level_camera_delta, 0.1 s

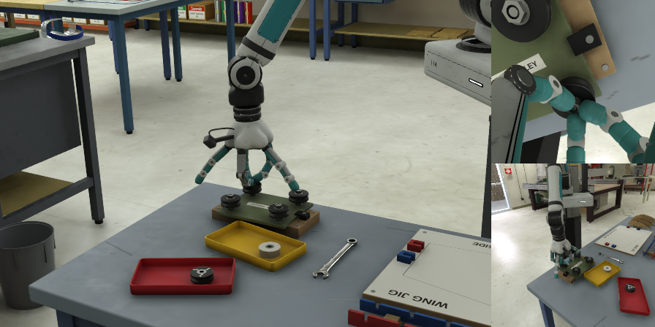R -10 632 1568, 3 100 -5, 37 3 93, 9, tips 0 -12 133, 112 -36 129, 10 8 132, -5 12 132, -112 -36 130. Base. Camera 690, -1 35 94, 100 4 0

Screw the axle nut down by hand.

R500501500502552497491t500517484i500500500m486488486r507485486l499500499
